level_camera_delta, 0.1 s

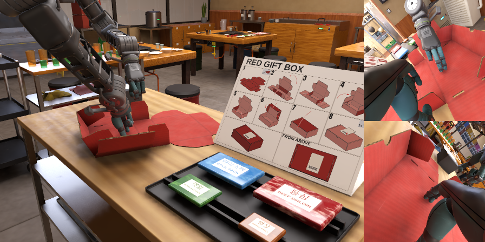R -191 428 941, 22 97 8, -24 -3 97, 96, tips 16 -15 121, 24 105 124, 7 106 126, -10 41 66. L -185 357 1124, 4 100 -7, -37 8 92, 28, tips 17 -17 107, 16 -77 107, 6 -44 74, -10 -40 66. Base. Camera 1262, 0 37 93, 100 1 0

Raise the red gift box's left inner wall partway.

R498513497498500499494t502508501i502486503m500499500r500500500 L465499539500500501499t500500500m500500500r500500499
